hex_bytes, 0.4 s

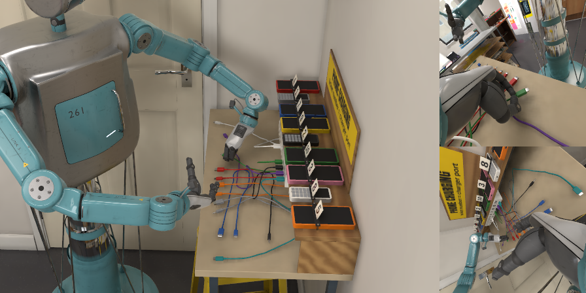R -43 871 1152, 8 -21 98, 59 80 12, 96, tips 15 -12 123, 21 106 124, 4 106 125. L 40 1056 1481, -16 98 8, 44 0 90, 0, tips 18 -37 106, 19 -52 108, 6 -45 63. Base. Camera 1072, 0 56 83, 100 0 0

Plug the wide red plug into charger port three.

80080080080080080000080080080080080080080080080082F89C8FF8177FE768FFF80080080080080080080080080E800800800
